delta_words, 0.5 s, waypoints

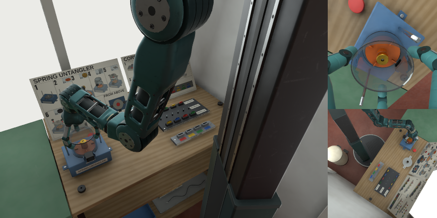R -331 627 652, 0 100 0, 57 0 -82, 95, tips 0 -56 153, 49 28 153, -48 28 152. Base. Camera 759, 0 60 80, 100 0 0

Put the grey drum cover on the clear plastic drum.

R down 1 open 11t500495500i505503500m495503500 B500500500
